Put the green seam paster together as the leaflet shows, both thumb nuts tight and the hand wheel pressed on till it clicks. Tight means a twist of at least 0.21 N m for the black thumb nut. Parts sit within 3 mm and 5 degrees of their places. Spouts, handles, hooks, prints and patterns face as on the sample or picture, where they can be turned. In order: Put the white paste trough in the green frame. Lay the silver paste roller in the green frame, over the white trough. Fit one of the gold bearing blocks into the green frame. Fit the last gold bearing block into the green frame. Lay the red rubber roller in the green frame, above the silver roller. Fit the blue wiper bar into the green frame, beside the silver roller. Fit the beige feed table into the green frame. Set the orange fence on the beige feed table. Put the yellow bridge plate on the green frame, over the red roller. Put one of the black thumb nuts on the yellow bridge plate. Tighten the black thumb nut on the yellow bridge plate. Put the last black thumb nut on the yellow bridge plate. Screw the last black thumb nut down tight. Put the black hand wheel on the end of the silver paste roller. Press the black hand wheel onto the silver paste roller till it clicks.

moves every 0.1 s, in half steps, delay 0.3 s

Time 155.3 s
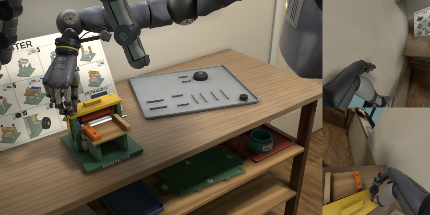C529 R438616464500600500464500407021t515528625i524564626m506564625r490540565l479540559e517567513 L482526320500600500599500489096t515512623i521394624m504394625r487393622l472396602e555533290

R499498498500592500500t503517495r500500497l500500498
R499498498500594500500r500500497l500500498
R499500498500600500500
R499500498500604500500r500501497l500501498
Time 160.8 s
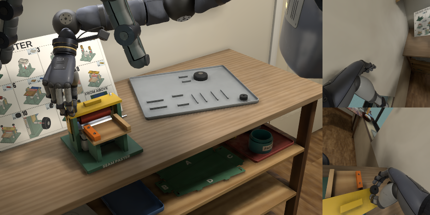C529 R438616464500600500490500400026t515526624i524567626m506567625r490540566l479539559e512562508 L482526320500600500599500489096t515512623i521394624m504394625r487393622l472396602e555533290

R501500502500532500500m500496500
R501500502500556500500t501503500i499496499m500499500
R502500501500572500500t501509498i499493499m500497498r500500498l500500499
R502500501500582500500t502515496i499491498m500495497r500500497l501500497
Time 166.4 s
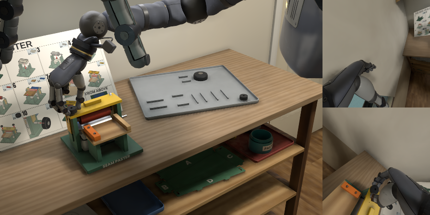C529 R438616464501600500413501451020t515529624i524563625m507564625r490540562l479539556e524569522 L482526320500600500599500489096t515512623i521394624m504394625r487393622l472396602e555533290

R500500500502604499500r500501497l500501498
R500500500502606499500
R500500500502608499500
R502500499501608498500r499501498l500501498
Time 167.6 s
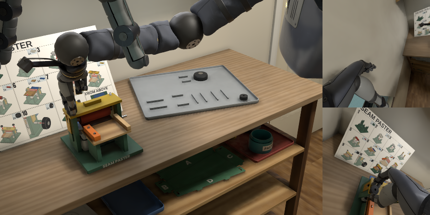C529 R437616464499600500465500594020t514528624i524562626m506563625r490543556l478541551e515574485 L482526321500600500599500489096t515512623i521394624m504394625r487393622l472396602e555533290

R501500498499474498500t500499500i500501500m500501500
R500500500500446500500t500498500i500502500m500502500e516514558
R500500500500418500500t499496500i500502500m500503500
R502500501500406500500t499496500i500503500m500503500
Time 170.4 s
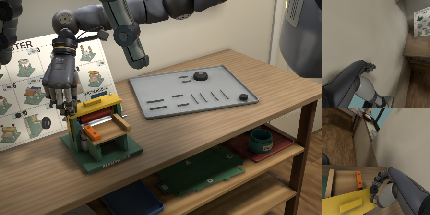C529 R437616464500600500488500401023t515526624i524564626m506564625r490540566l478539559e512561509 L482526320500600500599500489096t515512623i521394624m504394625r487393622l472396602e555533290

R502502501500574500500t501513497i499493499m500496498r500500497l500500498
R502500501500580500500t502517496i499491498m500493497l501500497e540522547
R502500501500582500500m500492497r500500497
R500500500500582500500i499491497m500491496r500500497l501501498
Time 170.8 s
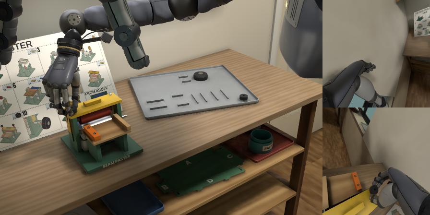C529 R437616464500600500458500409022t515527624i523563625m506564625r490540566l478539559e518564519 L482526320500600500599500489096t515512623i521394624m504394625r487393622l472396602e555533290

R500500500500584500500r500500497l501500498
R502500499500590500500r500500497l500500498
R502500499500596500500r500500497l500500498
R502500499500602500500
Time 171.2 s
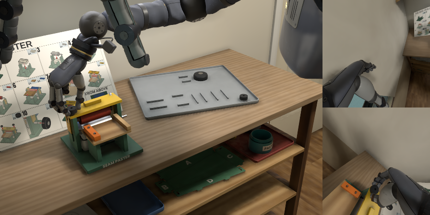C529 R437616464500600500410500456020t514528624i524563625m506563625r490540561l479540556e523568523 L482526320500600500599500489096t515512623i521394624m504394625r487393622l472396602e555533290

R501498498500606500500r500501497l500501498
R499498498502608499500
R499498498501606498500
R499498498501606498500t504515496m500492497r499501499l500501498
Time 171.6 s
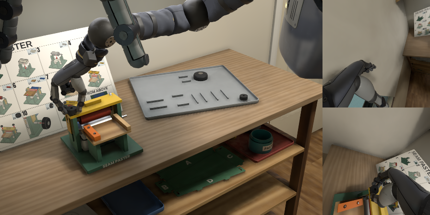C529 R437616464499600499404500529020t514528624i524562625m506563625r490540558l479540553e522575512 L482526321500600500599500489096t515512623i521394624m504394625r487393622l472396602e555533290

R499498498502604499500e462474392
R501498498502572499500
Rm499492497r500502499
R501498498499506498500
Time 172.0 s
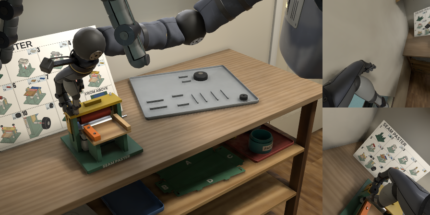C529 R437616464500600499445500584020t514528624i524562625m506563625r490542557l478541551e515574490 L482526321500600500599500489096t515512623i521394624m504394625r487393622l472396602e555533290

hold
Rt504513497i498493498m500493498
R501498498499490498500t501506499i499497499m500497499
R501500498500478500500t499500500i500501500m500501500
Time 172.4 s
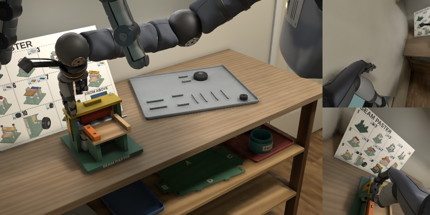C529 R437616464499600500465500594020t514528624i524562625m506563625r490543556l478542551e514572486 L482526321500600500599500489096t515512623i521394624m504394625r487393622l472396602e555533290

R499500498500450500500t499498500i500501500m500502500
R500500500500420500500t499497500i500502500m500503500
R502500501500404500500t500496500i500503500m500503500e530510595
R502502501499402498500
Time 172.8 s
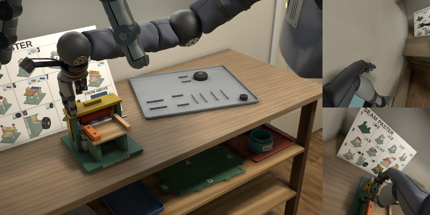C529 R437616464499600500454500589022t514527624i524564626m506565626r490543556l478542551e515574492 L482526320500600500599500489096t515512623i521394624m504394625r487393622l472396602e555533290

R501500502499402498500t500499500
R501500502500402500500i500502500r500498503l500500502e524482581
R502500501498402501500t501501500r500499504l500499503
R501500502498402501500r500499503l501498506
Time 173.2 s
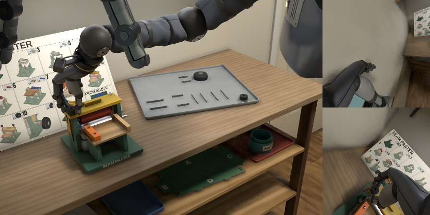C529 R437616464500600500407500537029t514524624i524567626m506568626r490543556l478542551e521575511 L482526321500600500599500489096t515512623i521394624m504394625r487393622l472396602e555533290

R499500504498406501500r500498506l500499504
R499500504498414499500r500498505e489464520
R497498503498418499500r500499505l500500502
R496498501498418501500r500500502
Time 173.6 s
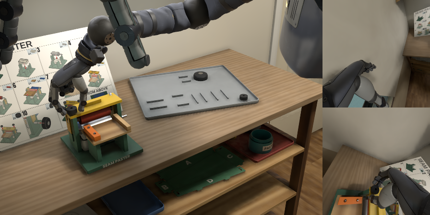C529 R438616464500600501406500465029t515524624i524568626m506568626r490542560l478540555e524569522 L482526321500600500599500489096t515512623i521394624m504394625r487393622l472396602e555533290

R498498501498418501500r500500502
R501500502500414500500l500500501
R500500500500412500500
R499498498500440500500
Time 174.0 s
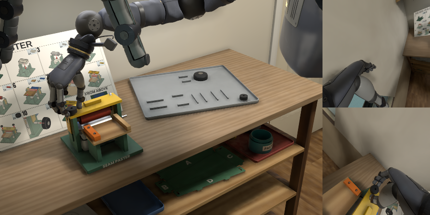C529 R438616464500600500444500417029t515525624i524568626m506568626r490540565l478540558e518564519 L482526321500600500599500489096t515512623i521394624m504394625r487393622l472396602e555533290

Rl501500501
hold
R501500504
Rl500499501
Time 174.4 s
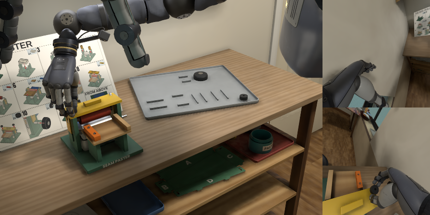C529 R437616464501600500492500400029t515524624i524568626m506568626r490540566l478540558e511559508 L481526320500600500599500489096t515512623i521394624m504394625r487393622l472396602e555533290

hold
Rt500506500i500494500m501494500
R500500500500502500500
R500500500498506501500i500494500m500494500
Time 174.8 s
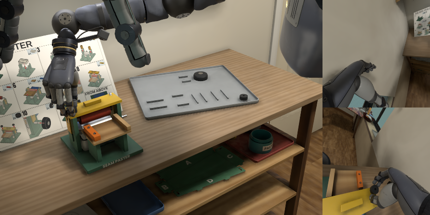C529 R438616464500600500491500400029t515524624i524568626m506568626r490540566l479539559e511559508 L482526321500600500599500489096t515512623i521394624m504394625r487393622l472396602e555533290

R500500500498508501500t500502499i500499499m500498499
R501500502500522500500t501508498i499497499m500496498r500500499l500500499
R500500500502544499500t502514496i499494498m500493497r500500497l501500497
R502500499500564500500t502518495i498492498m499491496e537516560
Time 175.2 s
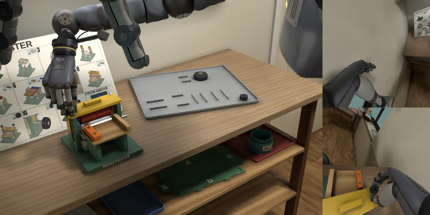C529 R437616464500600500489500401022t515527625i524564626m506564626r490540566l478539560e512560509 L482526320500600500599500489096t515512623i521394624m504394625r487393622l472396602e555533290

R502500501498574501500r500500497l501501497
R502500499500578500500r500500497l501501497e534518541
R500500500500582500500i499492498r500500497
R500500500500582500500r500500497l500500498
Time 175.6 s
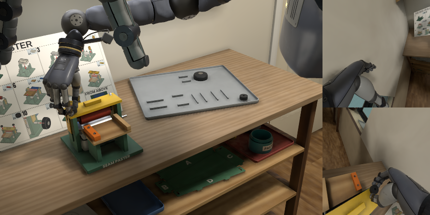C529 R438616464500600500448500415020t515528624i524563625m506563626r490540563l479539557e519563520 L482526321500600500599500489096t515512623i521394624m504394625r487393622l472396602e555533290

R500500500500584500500r500500497l500500498
R500500500500590500500
R500500500500596500500r500501498l500501498
R500500500500602500500
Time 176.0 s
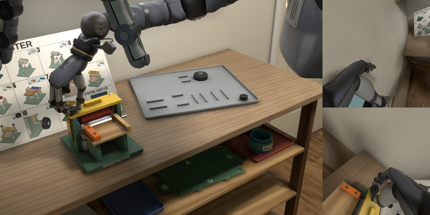C529 R438616464500600500412500453020t514529624i524563626m506563625r490540560l479540554e523567523 L482526320500600500599500489096t515512623i521394624m504394625r487393622l472396602e555533290

R499500498500606500500
R500500500502606499500r499501499l500501499
R500500500501606498500e462498400
R500498500501608498500
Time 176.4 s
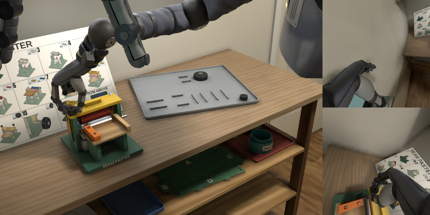C529 R438616464500600499403500524020t514528624i524563626m506563625r490541558l479541552e521574511 L482526321500600500599500489096t515512623i521394624m504394625r487393622l472396602e555533290

R500498500502600499500r500501499
R502498499502562499500
R502498499501524498500
Rt504514496i499494498m500492497r500501499
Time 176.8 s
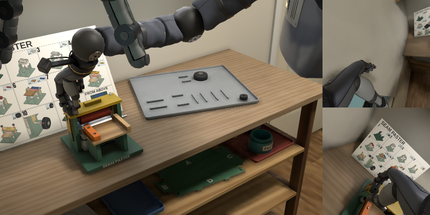C529 R437616464499600499448500586020t514528624i524563625m506563625r490541557l478542551e514572490 L482526320500600500599500489096t515512623i521394624m504394625r487393622l472396602e555533290

Rt503511497i499495498m500493497
Rm500494498
hold
hold
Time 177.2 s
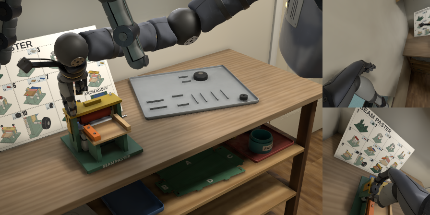C529 R437616464500600500466500594020t514528624i524563625m506564625r490542556l478542551e513571486 L482526321500600500599500489096t515512623i521394624m504394625r487393622l472396602e555533290

R502496499
hold
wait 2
R502496499500488500500t502509498i499496499m500495498
R502498499500472500500t501503500i500498500m500498500
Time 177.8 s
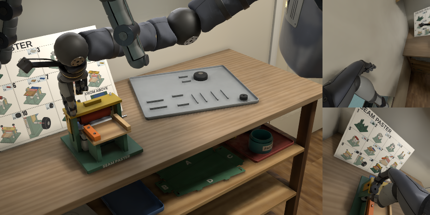C529 R438616464500600500465500594021t515528624i524563625m506564626r490543556l478542551e513571486 L482526321500600500599500489096t515512623i521394624m504394625r487393622l472396602e555533290

R500498500500442500500t500499500i500501500m500501500e515512562
R500498500498416501500t499498500i500502500m500502500
R502500499498404501500t499497499i500503499m500504499
R502500499500402500500t499497500i500503500e532496593
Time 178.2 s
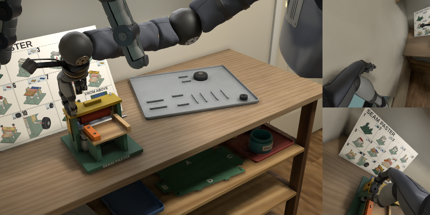C529 R437616464500600500438500578023t515527625i524565626m506565626r490543556l478542551e515573493 L482526320500600500599500489096t515512623i521394624m504394625r487393622l472396602e555533290

R502500499500402500500t500498500i500502500
R501500502499402498500m500502500r500499502l500499501
R501502502498402499500m500501500r500497503l500499503
R499500502498404501500t500501500r500498506l500499503
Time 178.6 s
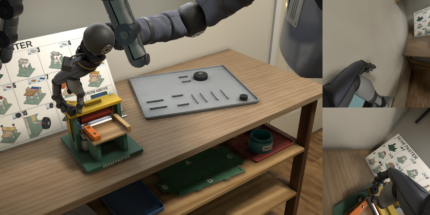C529 R438616464500600501403500525029t514524624i524568625m506568625r490543556l478542551e521573513 L482526321500600500599500489096t515512623i521394624m504394625r487393622l472396602e555533290

R499500502498410501500r500499504l501499506
R499500502498418501500r500500503l501499505e488464518
R499498502498422501500r500500502
R497498503500422500500r500500502l500499502
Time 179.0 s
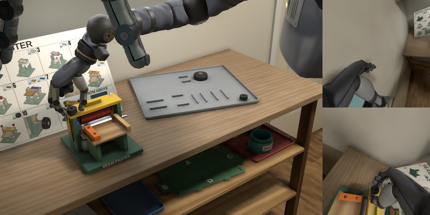C529 R438616464500600501411501455029t515525624i524568625m506569625r490540561l478540555e523567523 L482526321500600500599500489096t515512623i521394624m504394625r487393622l472396602e555533290

R498500501499420498500r500500502
R498500501499414498500r500500502
R500500500500412500500r500500502
R499498498498442501500r500500502
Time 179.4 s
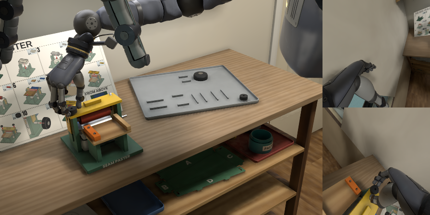C529 R438616464501600501459501409029t515525624i524568625m506569625r490540564l478539559e518562520 L482526321500600500599500489096t515512623i521394624m504394625r487393622l472396602e555533290

R499498498498478501500
hold
R503500503
hold
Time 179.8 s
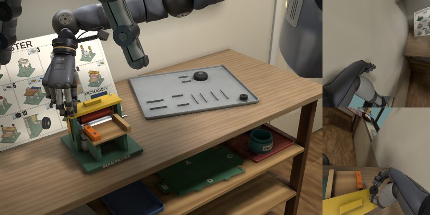C529 R437616463500600499492499400029t515525624i524568625m506569625r490540566l478539559e511559508 L482526320500600500599500489096t515512623i521394624m504394625r487393622l472396602e555533290

hold
hold
hold
hold
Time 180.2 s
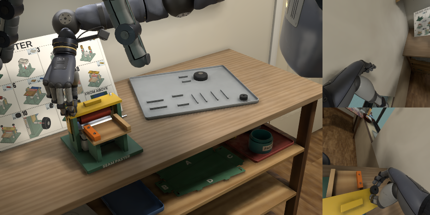C529 R438616464500600499492499400029t515525624i524568625m506569625r490540566l478539559e511559509 L482526321500600500599500489096t515512623i521394624m504394625r487393622l472396602e555533290

R501502502
hold
hold
hold
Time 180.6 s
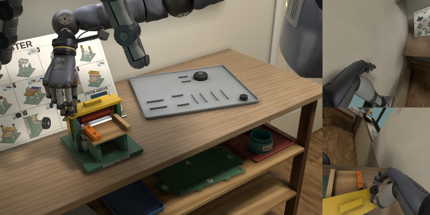C529 R438616464500600500492500400029t515525624i524568625m506569625r490540566l478539559e511559509 L482526321500600500599500489096t515512623i521394624m504394625r487393622l472396602e555533290

Rt500505500i500495500m500495500
R500498500500504500500
R500498500500508500500t500505500i500494500m500495500
R500500500500514500500t500499500i500494500m500495500
R500500500500534500500t501502500i500498500m500499500
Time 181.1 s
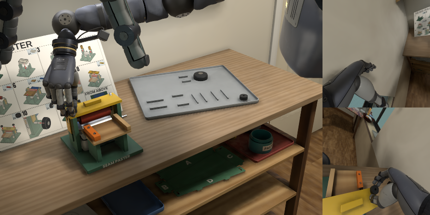C529 R438616464500600500492500400025t515526625i524566626m506567625r490540566l478539559e511559509 L482526320500600500599500489096t515512623i521394624m504394625r487393622l472396602e555533290

R501500502500556500500t501509498i499497499m500497499r500500499e532514558
R502500501500570500500t502517496i499495498m500496498r500500497l501501498
R502500501500576500500t502514496e536516548
R502500499500578500500i499494498r500500497l501501497
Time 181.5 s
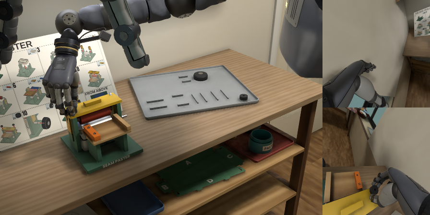C529 R437616464500600500466500406022t514527625i524563626m506564626r490540566l478539559e516561516 L482526320500600500599500489096t515512623i521394624m504394625r487393622l472396602e555533290

R499500498500580500500t503512497i498493498m500493497r500500497
R499500498500580500500t503514496i498492497r500500497l500500498
R502500499500584500500t504516495i498492497m499492496r500500497l500500498
R502500499500592500500m499492497r500500497l500500498
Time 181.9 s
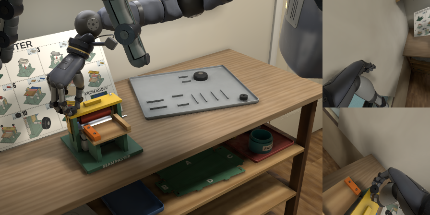C529 R438616464500600500425500434020t514529624i524564626m506565626r490540563l479540556e522564524 L482526321500600500599500489096t515512623i521394624m504394625r487393622l472396602e555533290

R500500500500598500500t504515496l500501498
R499498498500604500500t503515496i499491497r500501498l500501498
R499498498500608500500
R499498498501608498500
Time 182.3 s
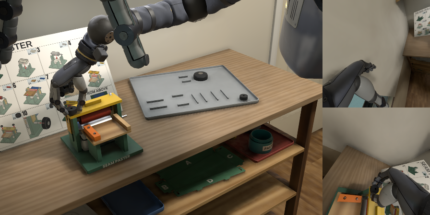C529 R438616464500600500400500493020t514529624i524564625m506564625r490540559l479540554e522569519 L482526321500600500599500489096t515512623i521394624m504394625r487393622l472396602e555533290

R500498500501608498500m500493497r499501498l500501498e463496396
R500498500501608498500
R502498499502588499500
R502498499502546499500i498492498r500502499
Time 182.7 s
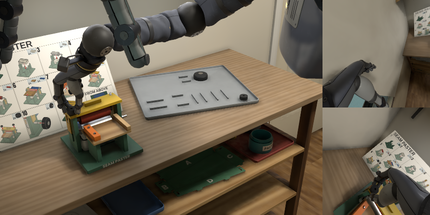C529 R438616464500600499425500566020t514529624i524563625m506564625r490541558l479541552e516573500 L482526321500600500599500489096t515512623i521394624m504394625r487393622l472396602e555533290

hold
Rt503514496i498493498m500494497
Rt503511497i499494498m500495498
hold
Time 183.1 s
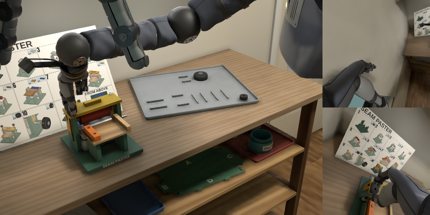C529 R438616464499600500466500594020t514529624i524563625m506564625r490543556l478542551e513570488 L482526320500600500599500489096t515512623i521394624m504394625r487393622l472396602e555533290

hold
hold
R502496499
hold
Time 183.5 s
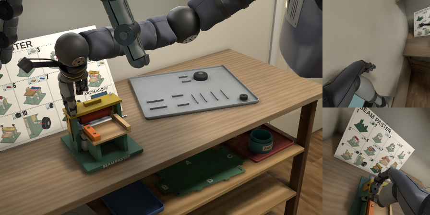C529 R438616464499600500466500594020t515528624i524564625m506564625r490543555l478542550e513570487 L482526320500600500599500489096t515512623i521394624m504394625r487393622l472396602e555533290

hold
hold
R500498500500488500500t501506499i499496499m500497499
R500498500500472500500t500501500i500499500m500499500
R500498500500444500500t500499500i500501500m500501500e515510562
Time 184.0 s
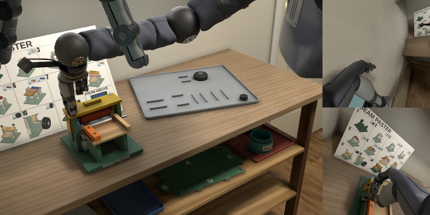C529 R438616464500600500466500594020t515529624i524564625m506564625r490543555l478542550e513570487 L482526321500600500599500489096t515512623i521394624m504394625r487393622l472396602e555533290

R500498500500416500500t500497500i500503500m500503500
R502500499500404500500t500497500i500503500m500504500
R502500501499402498500e532494593
R502502501499400498500i500502500r500499501l500500501
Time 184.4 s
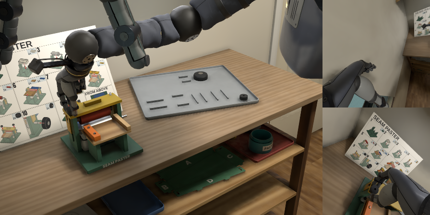C529 R438616464500600500425500566025t515526625i524566626m506566625r490543555l478542550e516572500 L482526320500600500599500489096t515512623i521394624m504394625r487393622l472396602e555533290

R500500500498400501500r500498504l500498504
R502502499498402501500l501497504
R501500502498404499500r500499507l500499504
R499500504498410499500r500499505l500500502e496464532
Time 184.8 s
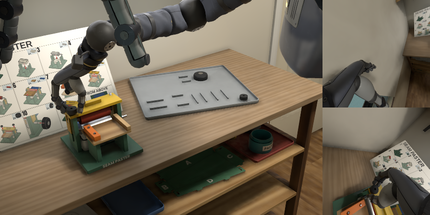C529 R438616464500600501400500497029t515524625i524569626m506569626r490541558l478541553e522570518 L482526320500600500599500489096t515512623i521394624m504394625r487393622l472396602e555533290

R497498503498418501500r500499504l500500502e486460518
R497498503498422501500r500500502
R498498501498422501500r500500502l501500502
R498500501500420500500
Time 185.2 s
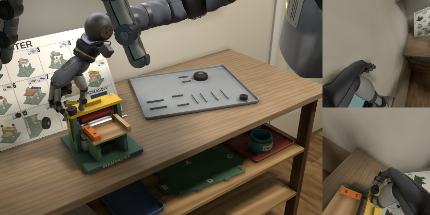C529 R438616464500600501423500436030t515524625i524569626m506569626r490540564l478540556e521563525 L482526321500600500599500489096t515512623i521394624m504394625r487393622l472396602e555533290

R498500501500414500500l500500502
R500500500500412500500r500500501
R499498498498440501500
R499498498500476500500l501500501
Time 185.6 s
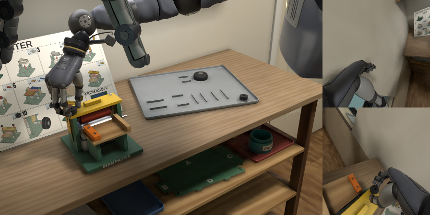C529 R438616464500600500466501406030t515524625i524569626m506569626r490540565l479540558e515560517 L482526321500600500599500489096t515512623i521394624m504394625r487393622l472396602e555533290

hold
R503500503
hold
Rt500504500i500496500m500496500
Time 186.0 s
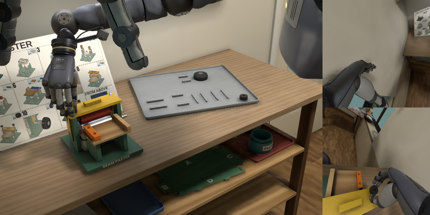C529 R438616464500600500493500400030t515524625i524569626m506569626r490540566l479539559e511558509 L482526320500600500599500489096t515512623i521394624m504394625r487393622l472396602e555533290

R499500498500502500500t500506500i500494500m500494500
R499500498500504500500t500506500i500494500
R500500500500508500500t500501500i500494500m500494500
R501500502500512500500t500504499i499498499m500498499
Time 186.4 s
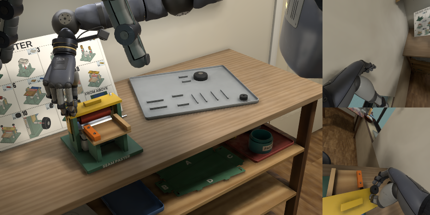C529 R438616464500600500492500400023t515527625i524565626m506565626r490540566l479539559e511558509 L482526320500600500599500489096t515512623i521394624m504394625r487393622l472396602e555533290

R501500502500532500500t501511497i499496498m500496498r500500498l500500499
R501502502500554500500t502517495i498494497m500494496r500500497l500500497
R501500502500570500500t502518495i499492498m500492497e537510560
R502500501500576500500r500500497
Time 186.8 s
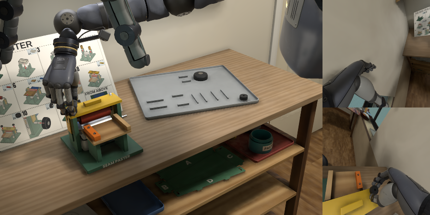C529 R438616464500600500479500402021t514527625i524564625m506564626r490540566l479540559e513560513 L482526320500600500599500489096t515512623i521394624m504394625r487393622l472396602e555533290

R502500499498578501500i499491498r500500497l501501498e529508540
R502500499498578501500m499491496l501501498
R502500499500578500500t504515495i498491497r500500497l500501498
R500500500502580499500
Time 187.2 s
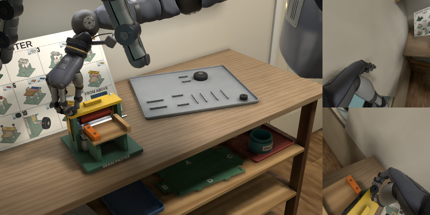C529 R438616464500600500431500427020t514529624i525564626m507564626r490540562l479540556e520562524 L482526321500600500599500489096t515512623i521394624m504394625r487393622l472396602e555533290

R500500500500586500500r500501497l500500498
R502500499500594500500
R502500499502602499500m500492497r500501498l500501498
R500500500501606498500
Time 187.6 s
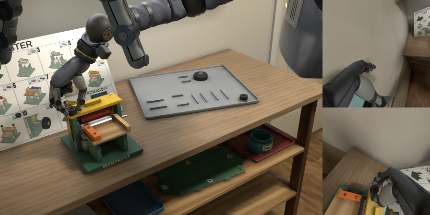C529 R438616464500600500402500479020t515529624i524564625m506564625r490540559l479541554e522565523 L482526321500600500599500489096t515512623i521394624m504394625r487393622l472396602e555533290

R500498500501608498500t502515496r499501498l500501498
R500498500502608499500e464504398
R500498500502608499500
R502498499501598498500
